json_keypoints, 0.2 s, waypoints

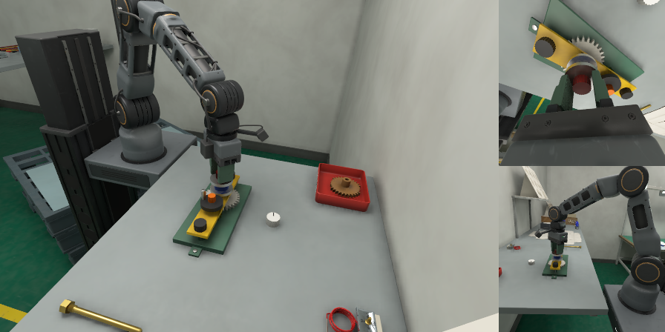R 430 -212 105, -1 0 -100, 70 -71 0, 34. Base. Camera 621 -750 482, -19 83 -53, 97 25 5
{"arm": {"points": [430.7, -211.2, 224.6, 411.1, -192.6, 104.7, 448.6, -230.8, 104.6]}, "base": [0.0, 0.0, 0.000]}

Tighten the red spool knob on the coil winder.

{"arm": {"points": [430.8, -211.7, 224.5, 404.5, -203.5, 104.7, 455.4, -220.2, 104.4]}}
